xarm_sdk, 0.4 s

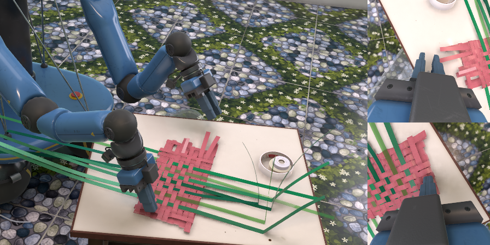R 779 -118 449, 39 13 -91, 34 -94 1, 0. L 637 249 482, 67 11 -74, 16 -99 0, 19. Camera 1404 -740 1373, -53 60 -60, 69 72 10
right.set_servo_cartesian([779.4, -118.2, 449.1, 179.5, -24.4, 19.9])
right.set_gripper_position(0)
left.set_servo_cartesian([636.9, 248.6, 481.9, -179.7, -42.4, 9.0])
left.set_gripper_position(172)

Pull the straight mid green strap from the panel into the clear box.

right.set_servo_cartesian([778.9, -117.2, 438.7, 179.9, -23.7, 19.9])
left.set_servo_cartesian([706.5, 182.7, 484.5, -179.6, -44.7, 20.1])
